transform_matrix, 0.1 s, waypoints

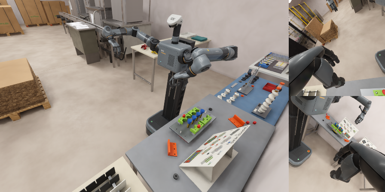R 447 -379 412, 1 0 -100, -8 100 0, 30, tips 17 24 124, 26 70 125, 6 70 124, -13 41 66. L 449 378 410, 0 0 -100, -34 94 -1, 47, tips 17 -15 124, 26 -78 124, 6 -78 125, -13 -40 66. Base. Camera 1106 788 898, -53 -59 -61, -76 65 2
right matrix: -0.996 -0.084 0.011 0.447 -0.084 0.996 0.002 -0.379 -0.011 0.002 -1.000 0.412; gripper: 0.030; thumb: 0.017 0.024 0.124; index: 0.026 0.070 0.125; middle: 0.006 0.070 0.124; ring: -0.013 0.041 0.066
left matrix: -0.941 -0.337 0.005 0.449 -0.337 0.941 -0.004 0.378 -0.003 -0.005 -1.000 0.410; gripper: 0.047; thumb: 0.017 -0.015 0.124; index: 0.026 -0.078 0.124; middle: 0.006 -0.078 0.125; ring: -0.013 -0.040 0.066
base: 0.000 0.000 0.000

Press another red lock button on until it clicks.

right matrix: -0.997 -0.080 0.007 0.449 -0.080 0.997 0.001 -0.379 -0.007 0.000 -1.000 0.411; gripper: 0.031; thumb: 0.017 0.024 0.123
left matrix: -0.940 -0.342 0.004 0.450 -0.342 0.940 0.004 0.378 -0.005 0.002 -1.000 0.410; thumb: 0.016 -0.014 0.124; middle: 0.006 -0.078 0.124; ring: -0.013 -0.040 0.067
base: -0.035 0.000 0.000
